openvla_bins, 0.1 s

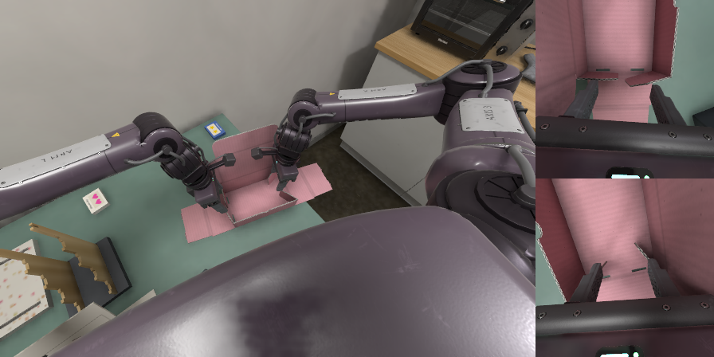R 31 1 707, -17 49 85, -24 -86 45, 59. L -139 58 636, 21 46 86, 28 82 -51, 68. Base. Head -26 60. Camera 1513, 0 -50 -87

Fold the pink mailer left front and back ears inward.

128 128 128 128 128 128 137 128 128 128 128 128 129 158 128 128 128 128 128
